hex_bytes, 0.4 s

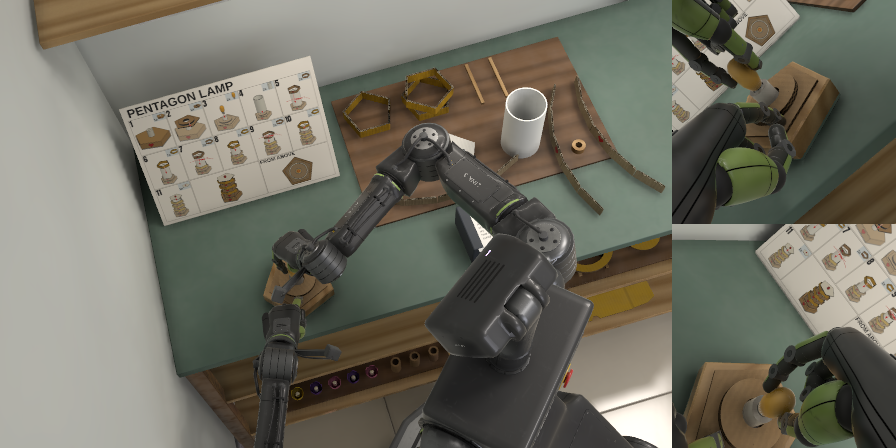R -245 1639 750, -3 100 3, -66 -4 75, 0, tips 1 36 124, 29 58 124, 7 45 70, -10 42 62, -21 40 56. L -246 1705 639, 0 99 16, 8 16 -98, 0, tips 32 -78 94, 29 -110 121, 6 -40 64, -10 -37 58, -22 -37 55. Base. Camera 1740, -8 88 46, 100 9 0

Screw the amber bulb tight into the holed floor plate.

7FE800805800800800FFF8517FF7FB7E37F77F3800800800800800800800800800800800800800800800FFF800800800800800800800800800800800800800800800800800800
